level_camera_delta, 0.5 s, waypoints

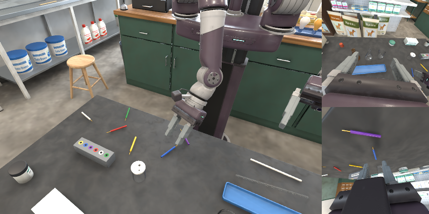R 49 480 414, -45 80 -39, 66 1 -75, 39. L 318 293 265, -54 49 -68, -77 4 64, 94. Camera 542, 1 65 76, 100 -1 0

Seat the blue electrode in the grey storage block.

R498536498500500500489 L500500500
